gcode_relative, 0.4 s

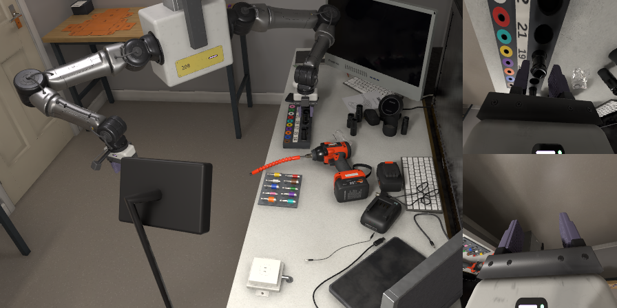R 310 -441 169, 0 0 -100, -84 -55 0, 64. L 332 330 88, 0 0 -100, 67 74 0, 36. Base. Camera 1524 -594 1091, -71 33 -62, 50 86 -12

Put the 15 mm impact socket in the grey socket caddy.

T2 G91 G1 X41.5 Y40.9 Z40.6 A0.0 B-2.1 C12.0 S35.8
